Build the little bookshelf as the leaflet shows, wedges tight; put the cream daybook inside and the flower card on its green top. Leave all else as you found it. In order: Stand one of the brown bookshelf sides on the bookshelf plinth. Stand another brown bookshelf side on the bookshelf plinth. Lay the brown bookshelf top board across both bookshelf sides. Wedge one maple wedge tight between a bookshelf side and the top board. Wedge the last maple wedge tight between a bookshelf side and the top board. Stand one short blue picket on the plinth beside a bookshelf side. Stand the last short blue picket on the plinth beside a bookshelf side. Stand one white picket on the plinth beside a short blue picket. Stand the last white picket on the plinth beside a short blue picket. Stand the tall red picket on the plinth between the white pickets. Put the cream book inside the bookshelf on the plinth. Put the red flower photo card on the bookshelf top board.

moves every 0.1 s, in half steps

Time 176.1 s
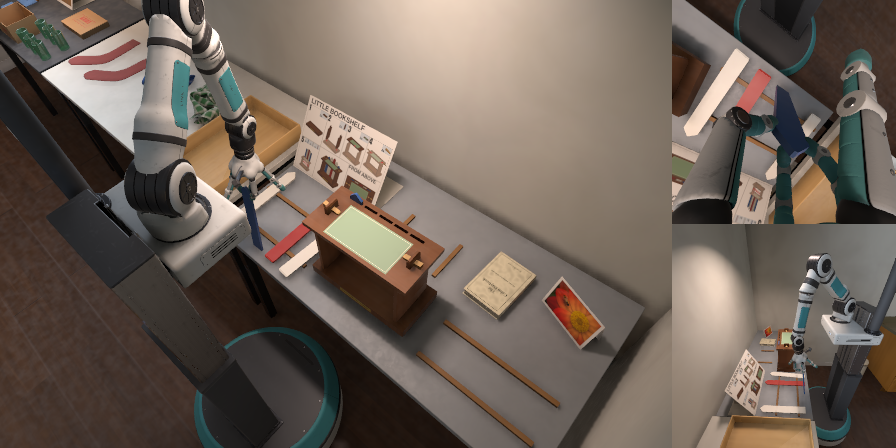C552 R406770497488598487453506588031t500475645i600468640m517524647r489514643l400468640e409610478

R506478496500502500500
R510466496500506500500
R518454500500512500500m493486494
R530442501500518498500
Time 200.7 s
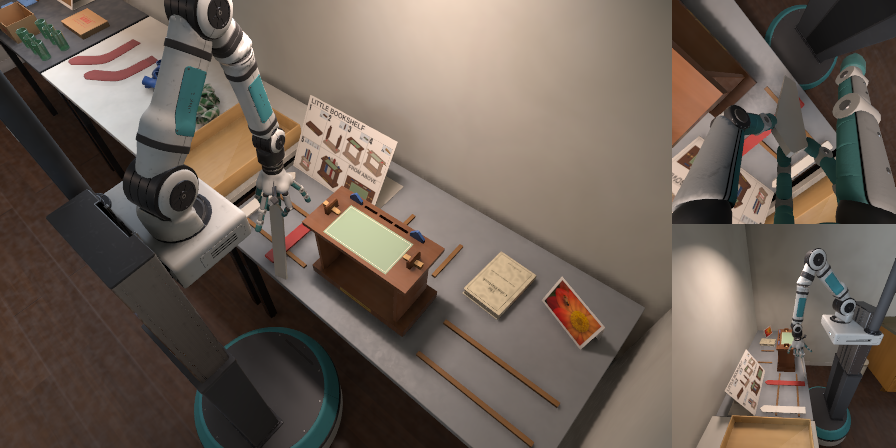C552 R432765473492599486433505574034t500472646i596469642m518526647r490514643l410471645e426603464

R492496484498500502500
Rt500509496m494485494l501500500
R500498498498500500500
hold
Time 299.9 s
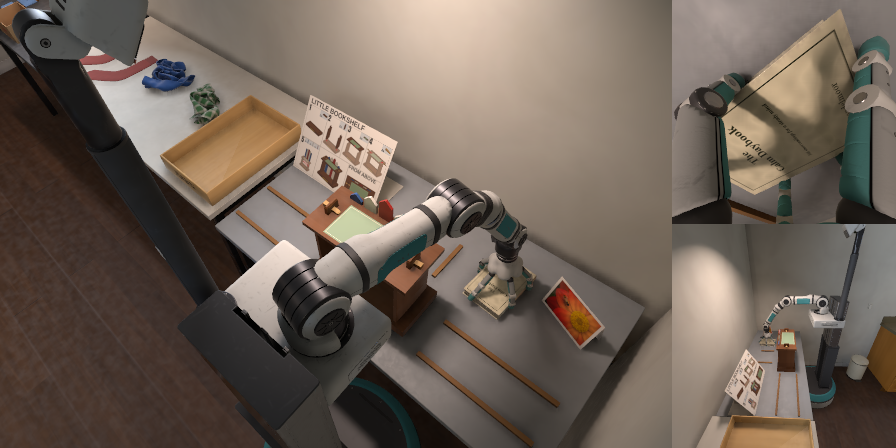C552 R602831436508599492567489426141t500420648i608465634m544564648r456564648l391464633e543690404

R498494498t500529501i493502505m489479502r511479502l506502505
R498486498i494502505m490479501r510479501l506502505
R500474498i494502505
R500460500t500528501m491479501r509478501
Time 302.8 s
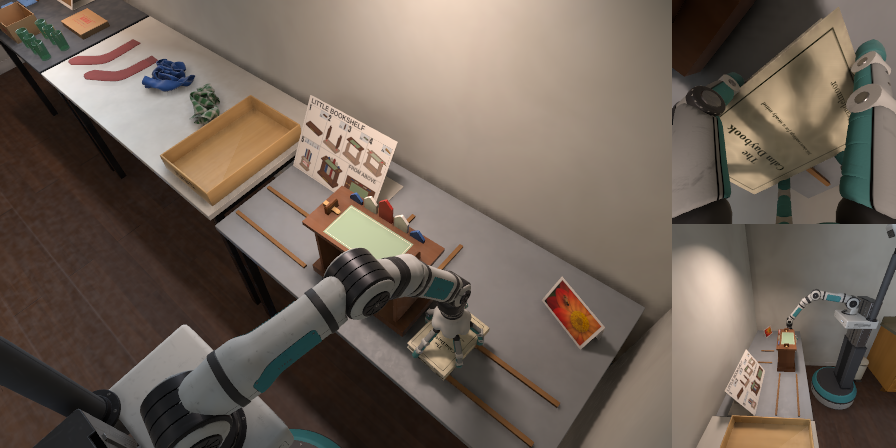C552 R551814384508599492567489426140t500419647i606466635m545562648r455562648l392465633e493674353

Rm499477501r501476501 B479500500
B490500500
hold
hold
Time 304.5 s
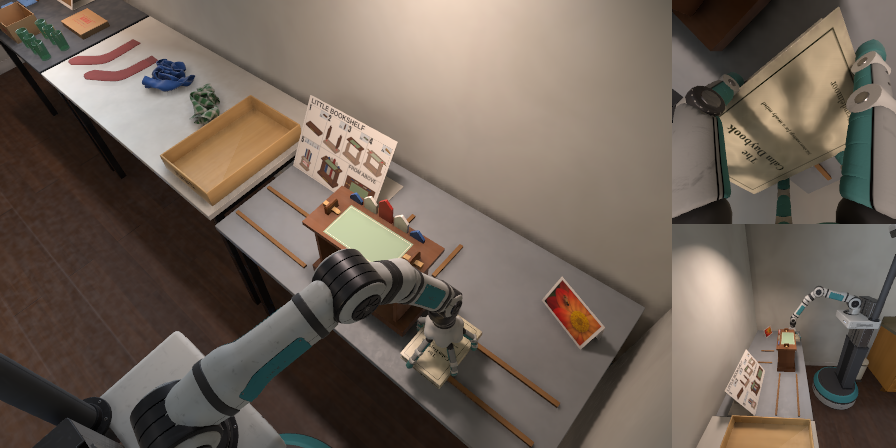C552 R545809378510599496573490433141t500419647i606466635m545562648r454562648l392465633e488666347

R453482459510468494500m503476500
R439488455510462490500
R425496459510456488500
R413502466510454488500
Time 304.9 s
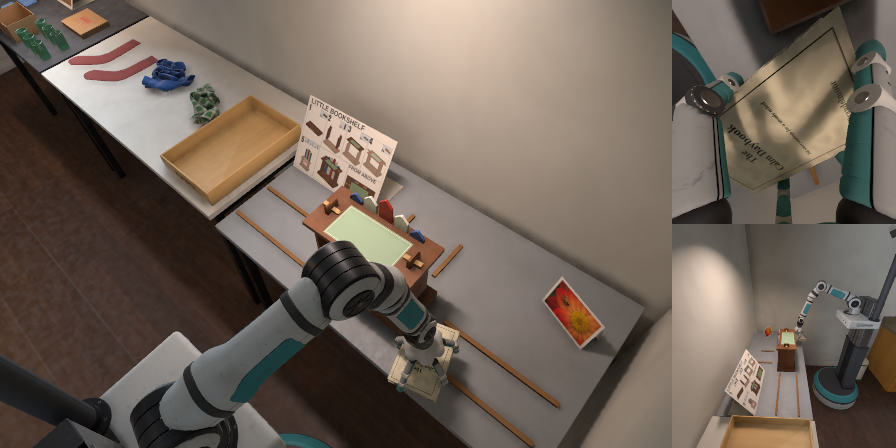C552 R531808370517598508590488457140t500418647i606466635m546562648r454562648l392465633e486654343

R404504476510454488500m503477500r497477500
R400504488508454488500
R396504506508456488500
R394504518508458490500
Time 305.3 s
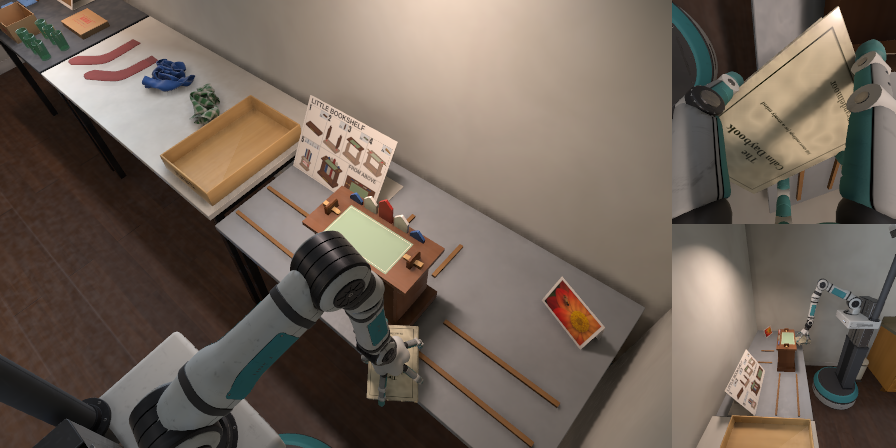C552 R509810369522595521597480489140t500418647i606466635m545562648r454561648l392465633e483649345

R401502534508458492500
R409502546506458492500m505477500r496477500
R419504560502462490500
R429504571500464490500
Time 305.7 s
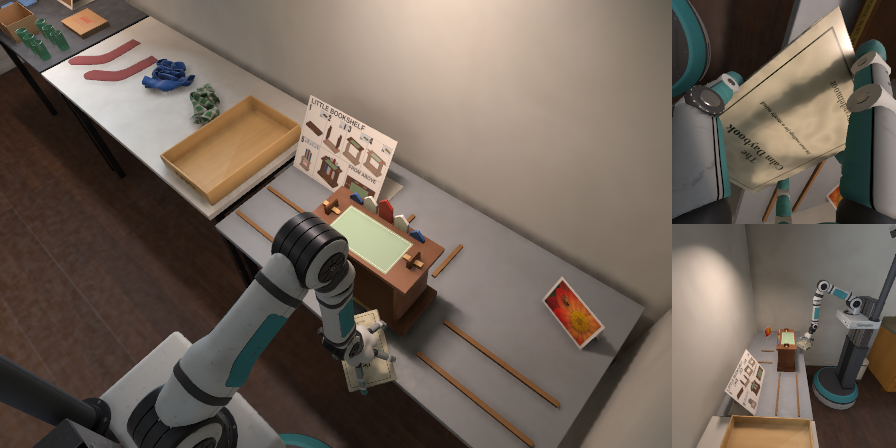C552 R490811381521593530595473517141t500418647i606466635m546561648r454561648l392465633e474651356

R440502583498464488500
R450502589496464488500
R460502593492464486500
R470502593490464486500
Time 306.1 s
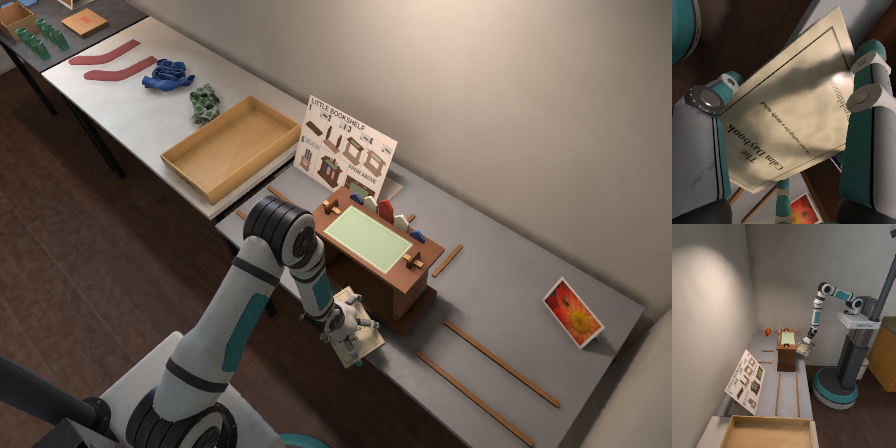C552 R480813402523592531583465544141t500418647i606466635m546561648r454561648l392465633e461654369

R482502592492466486500
R492502586492468488500
R503502574492472490500
R511502564496478490500
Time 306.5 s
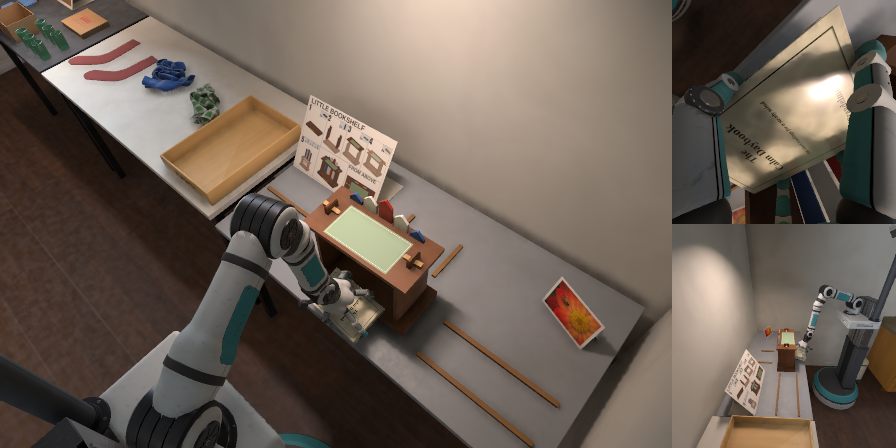C552 R480814420524592531567461564141t500418647i606466635m546561648r454561648l392465633e453658375

R517504550498486494500
R521502538498494496500
R523500526498498496500
R518500518498500498500
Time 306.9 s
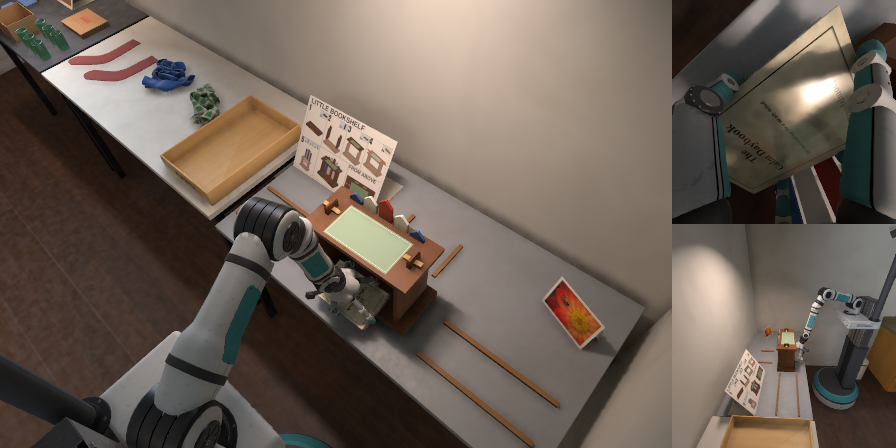C552 R484816429526592530562460567141t500418647i606466635m546561648r454561648l392465633e453663377

R512498512
R506496504498502500500
R504494500
hold
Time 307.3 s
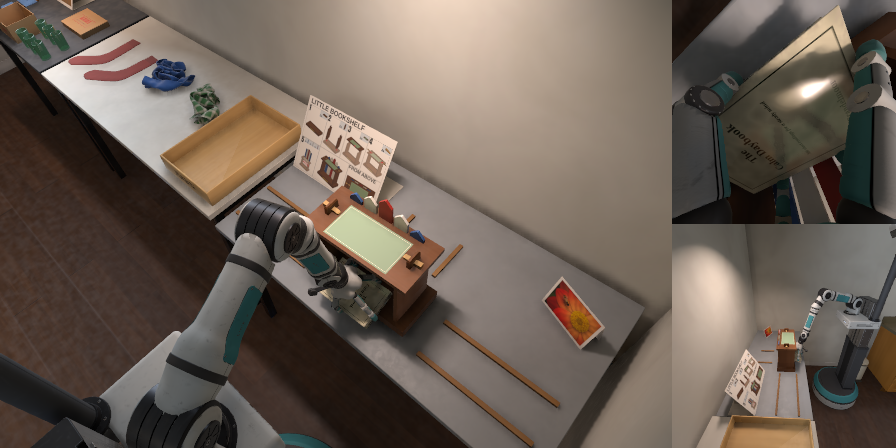C552 R486817431526592529563461567141t500418647i606466635m546561648r454561648l392465633e453664377

R500496496500500498500
hold
hold
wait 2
R500494494
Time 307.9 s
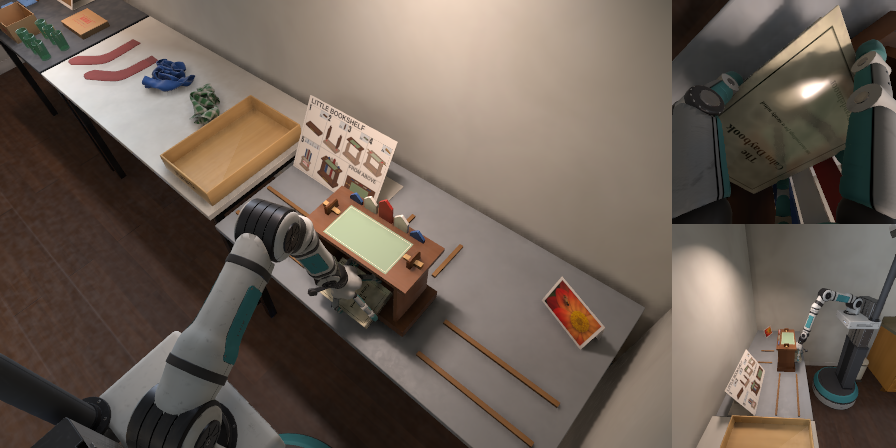C552 R486817431527592529563461567141t500418647i606466635m546561648r454561648l392465633e453664377

hold
hold
hold
R500498496
R502500500
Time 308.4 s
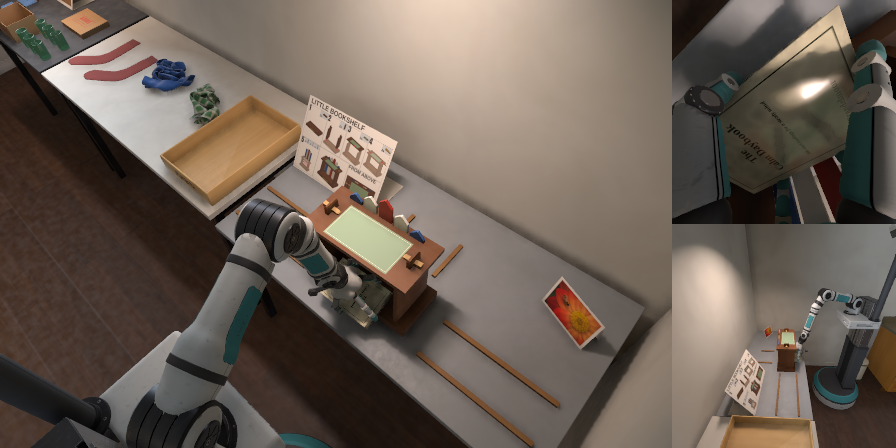C552 R486817430527592529563461567141t500418647i606466635m546561648r454561648l392465633e453664377

R506502506500498500500
R508506510
R506508506
R504506504
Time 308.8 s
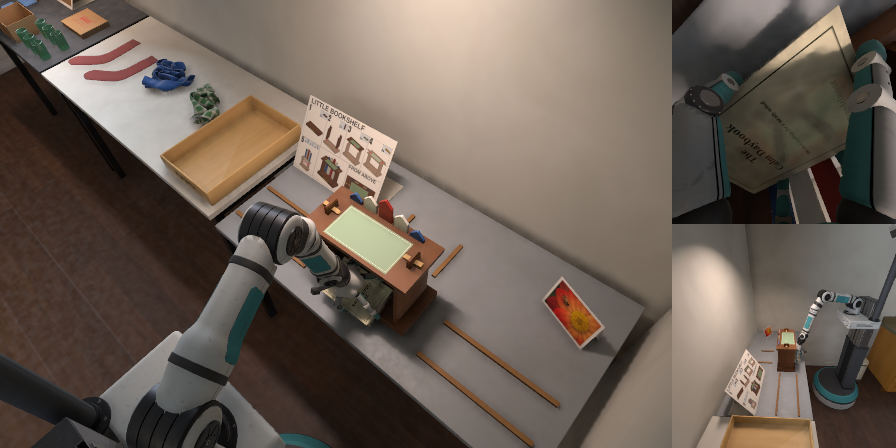C552 R487819433527592529562461568141t500418647i606466635m546561648r454561648l392465633e454667378

R502502500
R500500496
hold
hold
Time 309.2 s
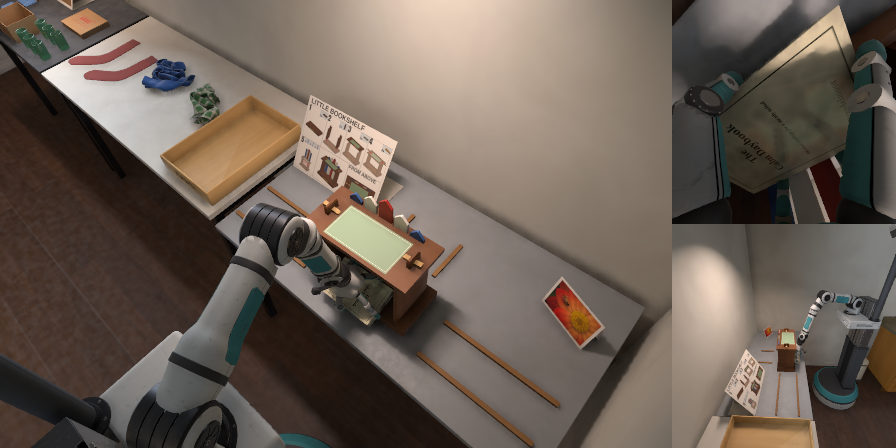C552 R488820433527592529562461568141t500418647i606466635m546561648r454561648l392465633e454669378

R500500496t500523503i496501503m500485501r501485501l504501503
Rt500508502i498500501m501495501r500495501l502500501
Rt500499500i499500500m501500500r499500500l501500500
Rm501500500r499500500
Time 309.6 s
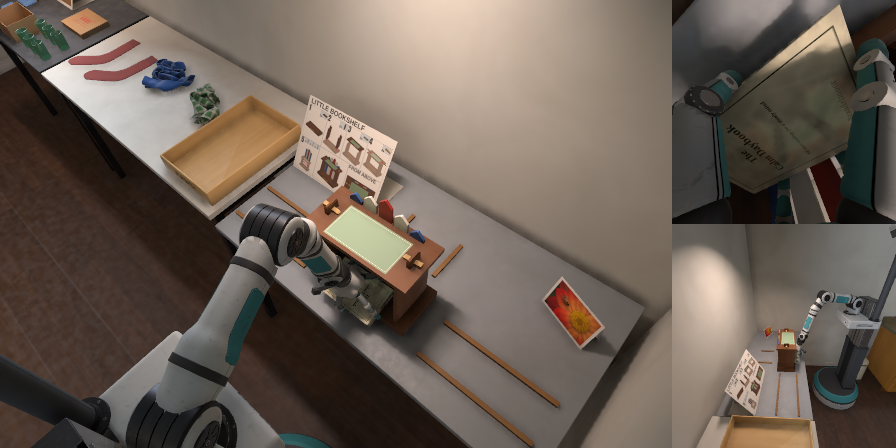C552 R488820433526592529562461568144t500415646i607465634m546563648r454563648l392465632e454669378

Ri499501501m501500500r498500500l501501501
Rt500500501i502500499m501500500r498500500
Rt500498500m503502500r497502500
Rt500494500i499500501m505506500r495506500l501500501
Ri501499499m506508499r494508499l500499500
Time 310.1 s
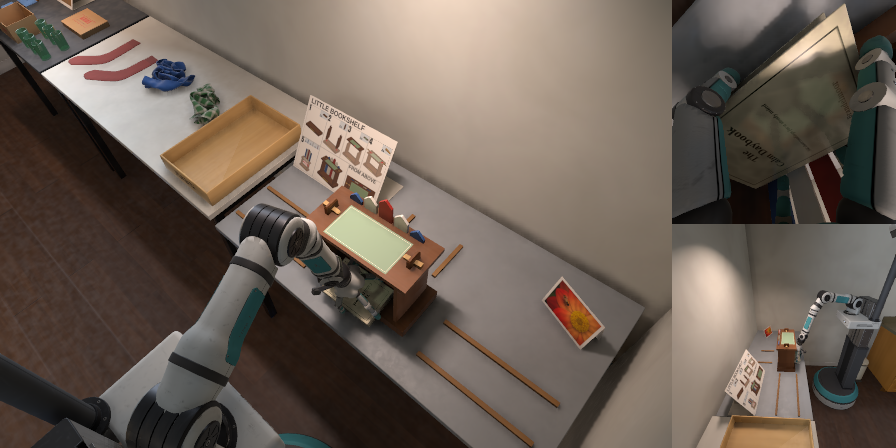C552 R488820433527592529562461568152t500413646i609465632m549566648r451566648l391465632e454669378

Rt500498500i502498498m503505499r497506499l499499499
Rt500502500i503498497r500502499l498498499
Rm499501500l498498498
Ri501499498l498498498
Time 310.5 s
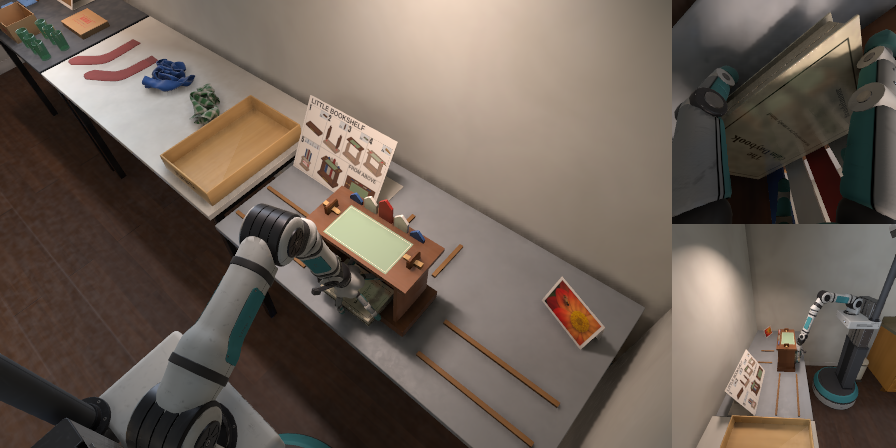C552 R488820433526592529562461568158t500412646i612464630m552571647r448571647l388464630e454669378

R498494496504498498500i501500499l498499498
R496488494506496496500l499500499
R492482490508494492500
R488476490512492488500i503499497
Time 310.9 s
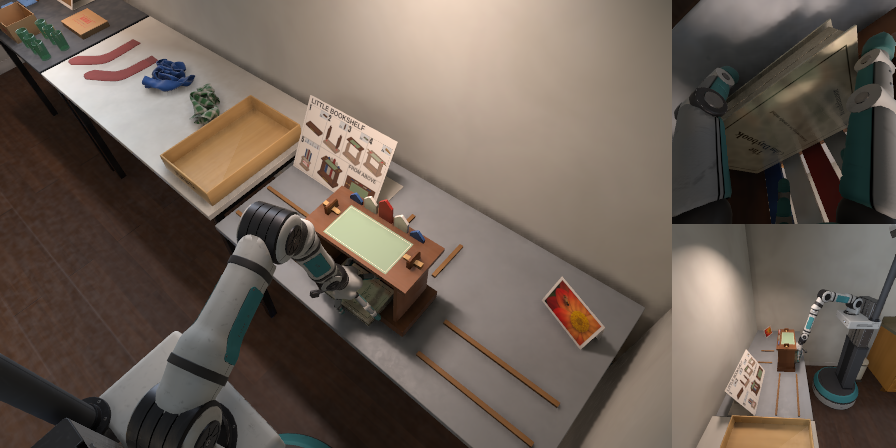C552 R486818432529589534558455568158t500412646i611464631m552571647r448571646l387463629e453667378

R486470490518486486500
R484470492522482486500
R488472498520480486500i502499498
R494476504518482488500
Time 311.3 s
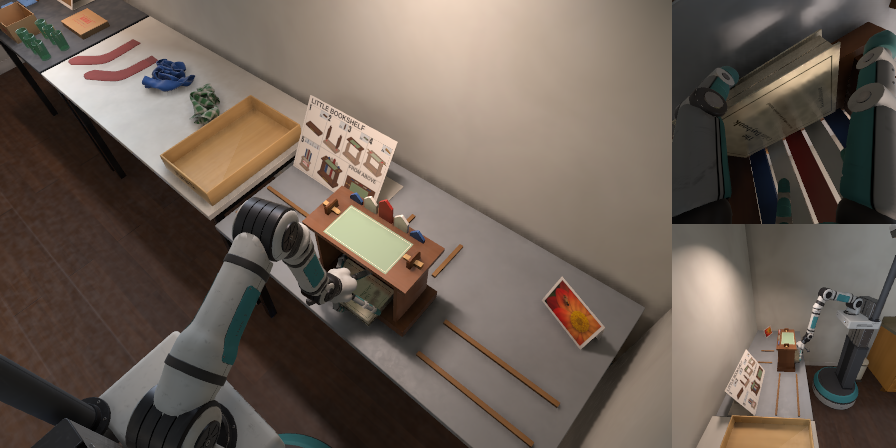C552 R484811432532580551543440567158t500412646i612464630m552571647r448571646l387463629e452663377

R504482510516486490500
R514486518514490492500i500500499
R524490524510494494500t500502501
R527494527508498494500t500504502
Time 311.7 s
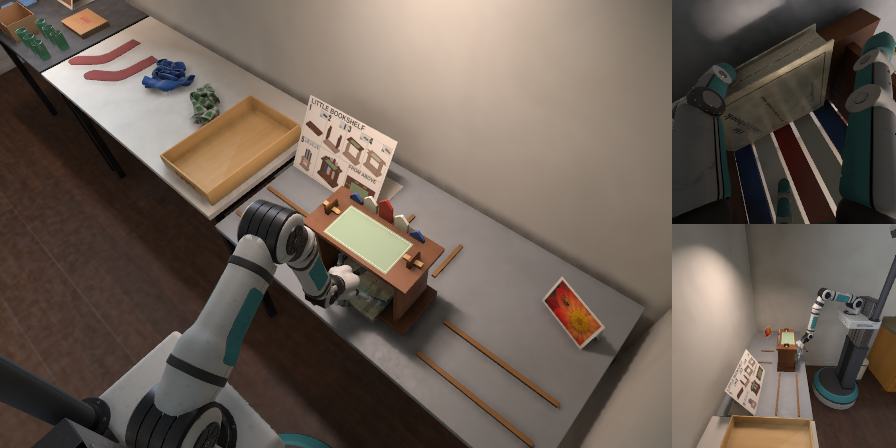C552 R487809437533574559536432564158t500408645i610464632m552571647r448571646l387463629e455664376

R528494525508500496500t500505502i503499497
R524494522508500496500t500506503i504499496
R518494516506500496500t500506503i504499496
R514496510t500506502i504499496
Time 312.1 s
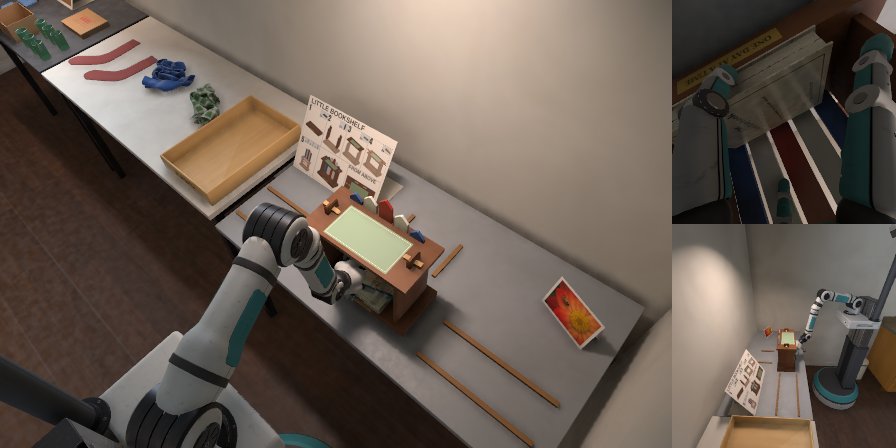C552 R491808442534570562534429562158t500410647i610464632m552571647r448571646l387463629e456666376

R508496506502500498500t500506502
R504496502
R502496500t500504501
R502498498502500500500
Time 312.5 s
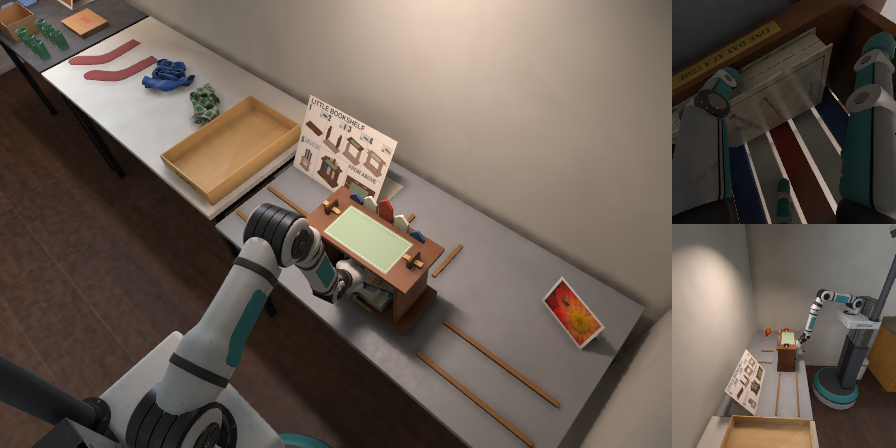C552 R492808442535570562534429561158t500413647i611464631m552571647r448571646l387463629e457667376

hold
Rt500502500
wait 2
R494494494t500501500
R488492486502500498500
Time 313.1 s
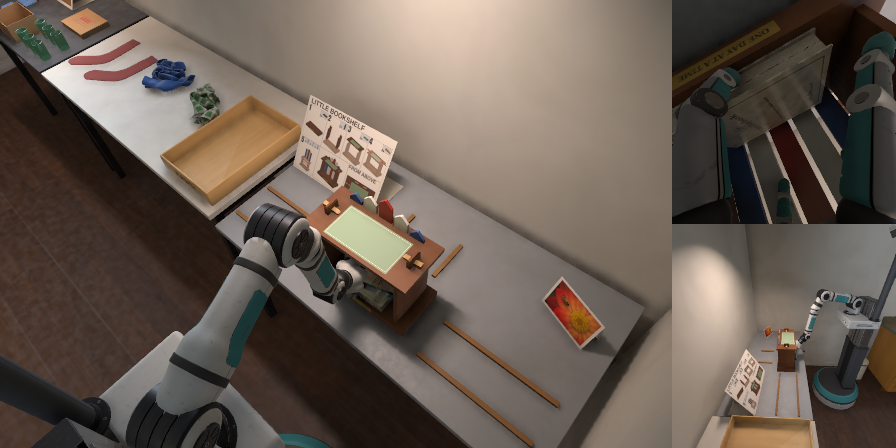C552 R492808442535570563534428561158t500414647i611464631m552571647r448571646l387463629e456667376

R477486472502498498500t500499500
R465478457504498498500t500498500
R455468447504498498500
R447464441506496498500t500499500
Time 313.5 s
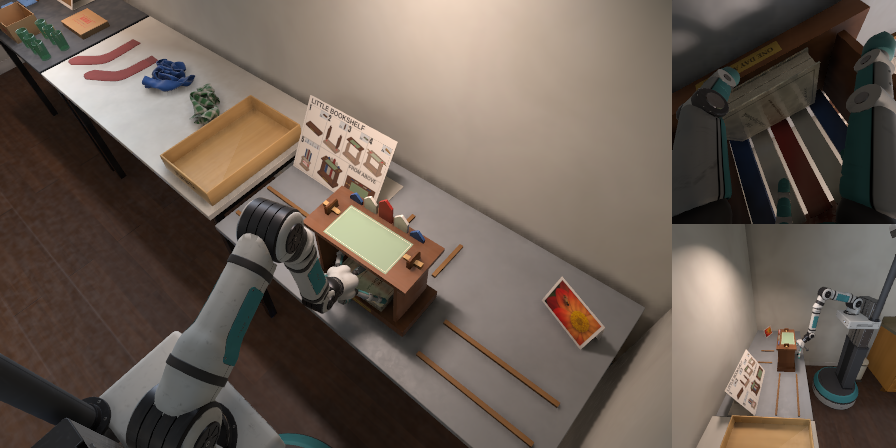C552 R485803434535568565532426560158t500413647i611464631m552571647r448571646l387463629e454661376

R449462443506496498500
R455466449504496498500
R469476463504498498500
R480484476
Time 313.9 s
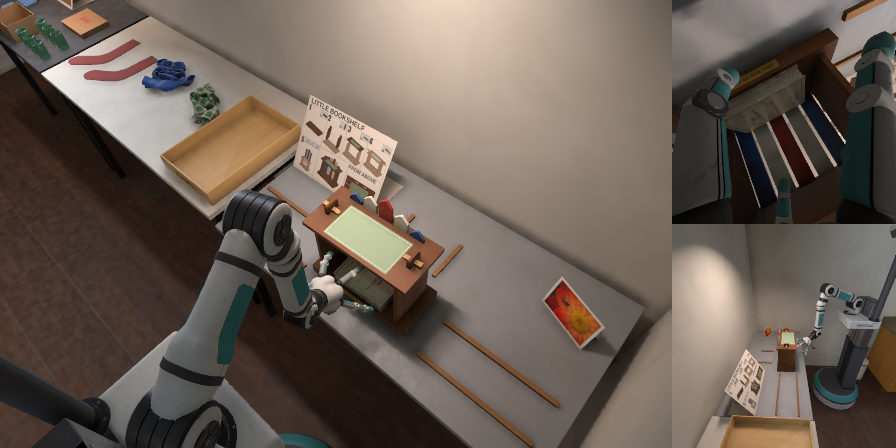C552 R475796424534565568530424558158t500412647i611464631m552571647r448571646l387463629e451654375

hold
R498496496
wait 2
R500498496
Ri501499499
Ri498500502l504501504
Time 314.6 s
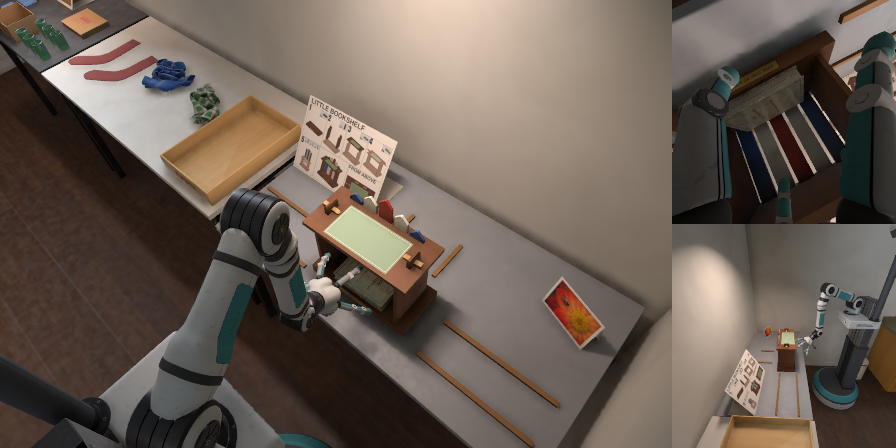C552 R474796423534565568529424557158t500412647i611464631m552571647r448571646l387463629e450653374

R500498498t500499500i489503508m501501500r499501500l512504510
Rt500498500i480507513l521507515
Ri478508513r499502500l523508514
Ri484505508l517506509
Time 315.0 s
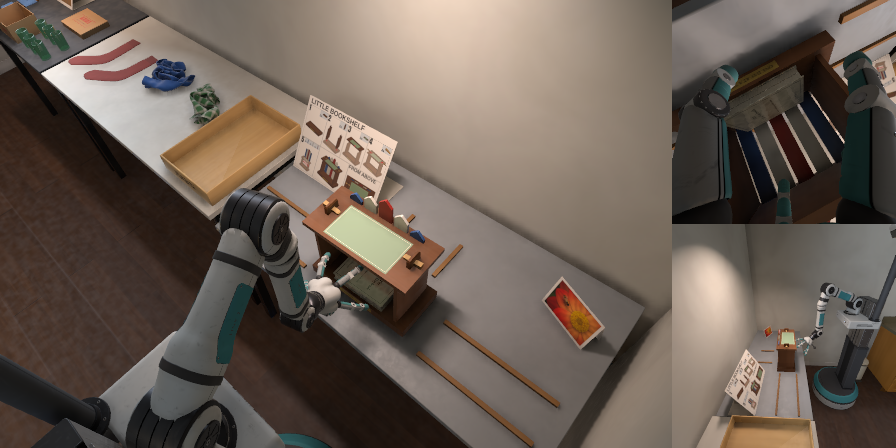C552 R474796423534565568530424557158t500410647i594470642m553573647r447572646l405469642e450653374

hold
hold
hold
R498496494t500502500i497501501m499499500r501498501l503501501
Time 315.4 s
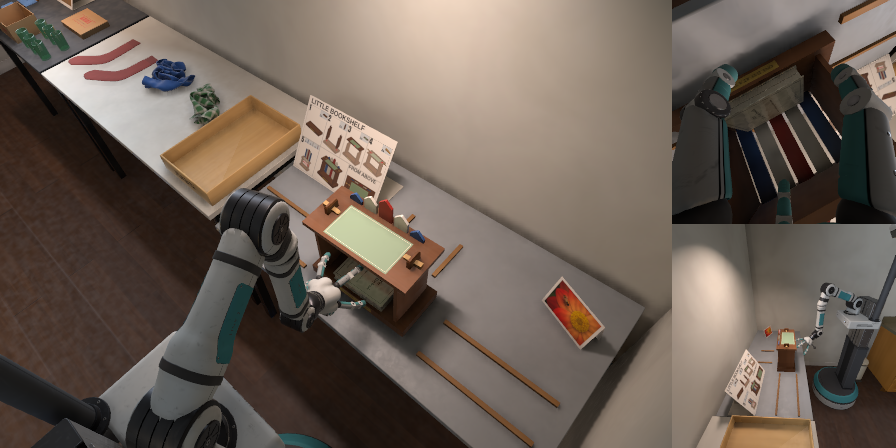C552 R474796423534565568530424557158t500410647i586472646m553573647r447573646l414472646e450653374

R494492490t500505500i494502501m497496500r503495501l506502501
R490484482502500502500t500508499i491503500m495493499r505493500l509503500
R491476470504504506500t500510500i490504500m494492500r506491500l510503500
R499468456506512512500t500510500i490504500m494492500r506492500l510503500
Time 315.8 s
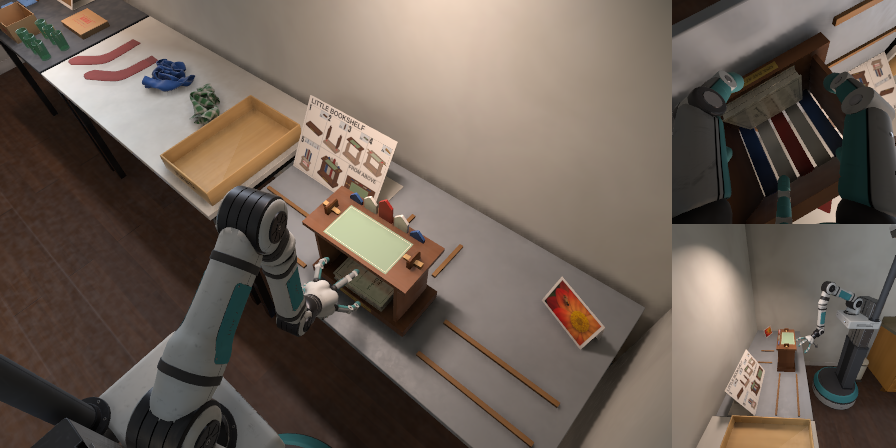C552 R472792418534564569533424555143t500420647i575476647m547564647r453564647l425476647e450650373

R511460444508518518500t500508500i490503500m494492500r506492500l510503500
R525454434509526526500t500506500i489503500m494491500r506492500l510503500
R541448431511534532500t500505500i489503500m494491500r506492500l510503500
R561444429511540534500t500506500i489504500m494491500r506492500l510503500
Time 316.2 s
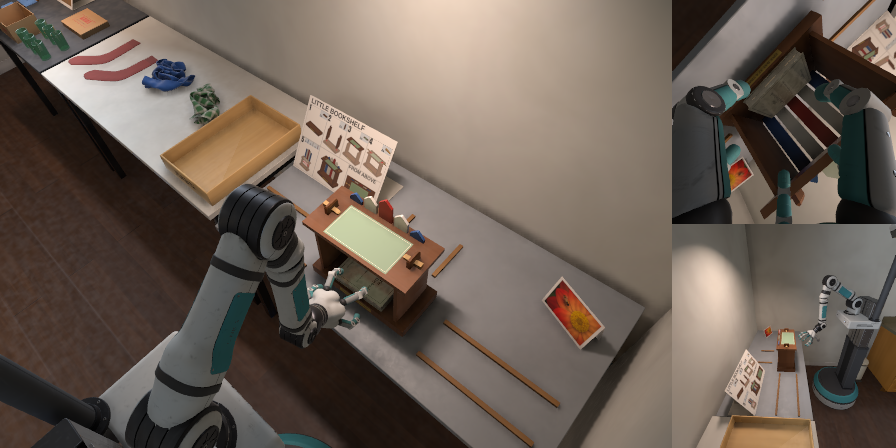C552 R479782404535567566560430539121t500429647i563479647m539554647r460555647l436479647e455640363

R575444431509544536500t500507500i489504500m493491500r506492500l510503500
R585446438505546534500t500508500i489504500m493491500r506492500l510503500
R591446442501548532500t500508500i489504500m493491500r506491500l511504500
R595450448497550530500t500509500i489504500m493490500r507491500l511504500
